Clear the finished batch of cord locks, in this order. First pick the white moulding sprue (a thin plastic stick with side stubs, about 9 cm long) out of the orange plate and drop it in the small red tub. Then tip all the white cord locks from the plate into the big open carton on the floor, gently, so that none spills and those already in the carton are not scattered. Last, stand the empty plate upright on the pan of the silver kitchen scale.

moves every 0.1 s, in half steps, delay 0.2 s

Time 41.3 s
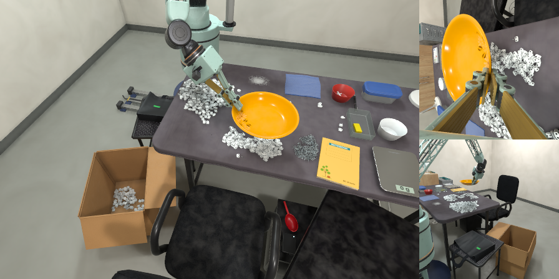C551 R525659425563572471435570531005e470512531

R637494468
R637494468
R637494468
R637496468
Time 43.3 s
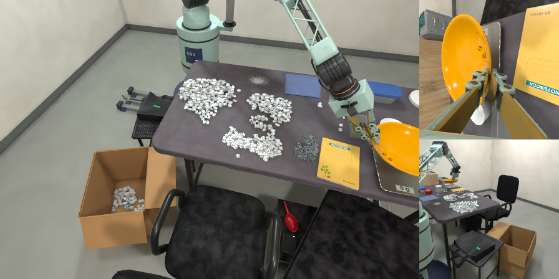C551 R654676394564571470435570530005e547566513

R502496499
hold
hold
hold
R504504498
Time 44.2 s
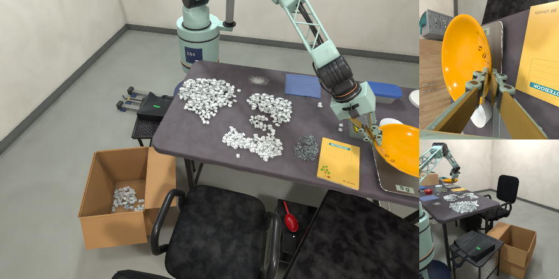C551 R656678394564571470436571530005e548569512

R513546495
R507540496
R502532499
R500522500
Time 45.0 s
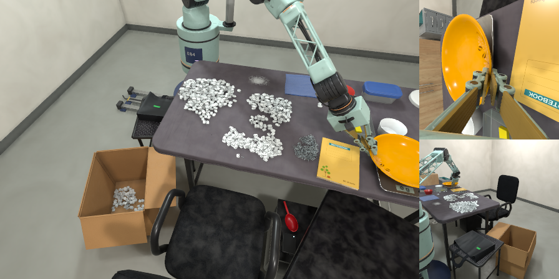C551 R658692393565570470437572529005e550579509

hold
hold
hold
R502500499500500500522
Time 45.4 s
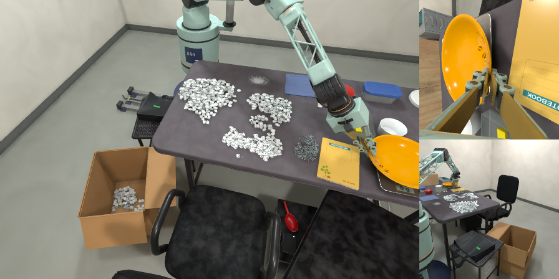C551 R658693393565570470437571529005e550580509

hold
hold
hold
hold
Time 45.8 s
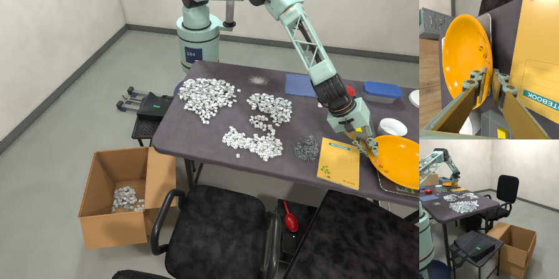C551 R658693393565570470436571529027e550580509

hold
R498500501
R492494502
R485484506
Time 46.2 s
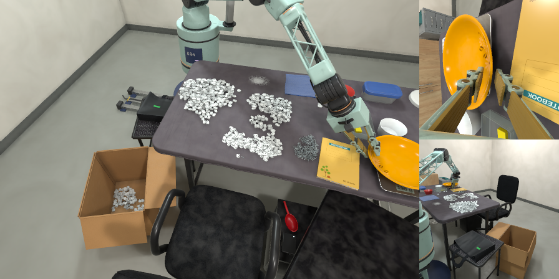C551 R658693393565570470436571529028e550580509

R475470512
R464460518501500502532
R459448520
R461442520
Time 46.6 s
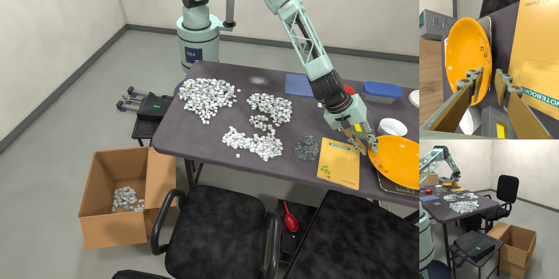C551 R654689394565569469437572529028e548575510

R462430519
R464420518
R470422516
R477438513
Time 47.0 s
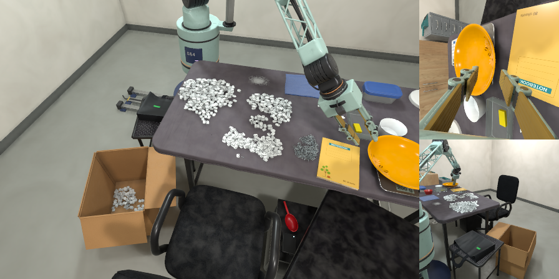C551 R644672399565569468437572529060e541555516

R484458509
R489472506
R496488502
hold
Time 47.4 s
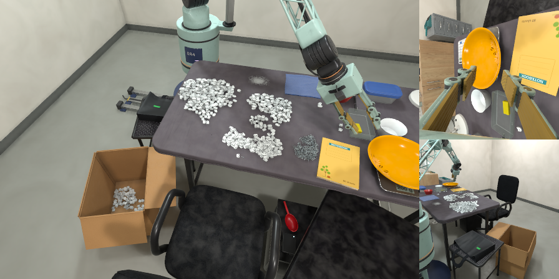C551 R640662401565570469437572529060e538548519

hold
hold
hold
hold
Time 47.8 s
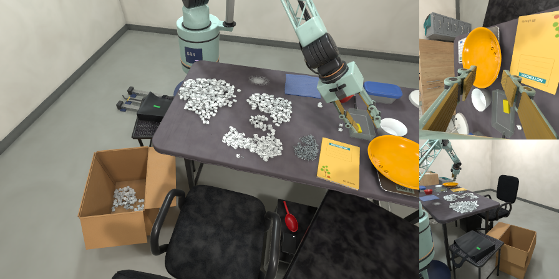C551 R640661401564570470436571529060e537547519

hold
hold
hold
hold
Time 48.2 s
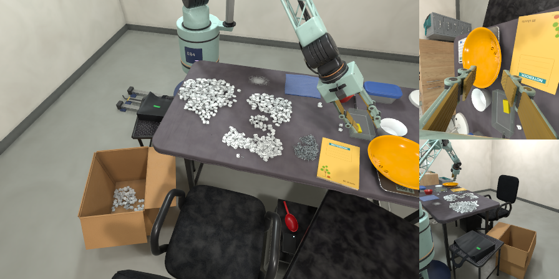C551 R640661401564570470436571529060e537547519

hold
hold
hold
hold
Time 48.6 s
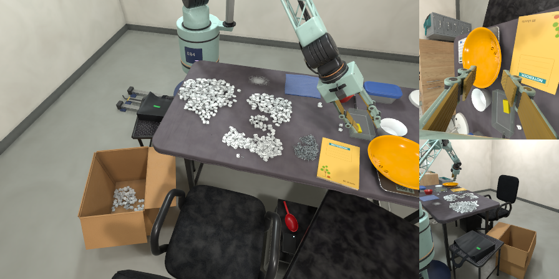C551 R640661401564570470436571529060e537547519

done
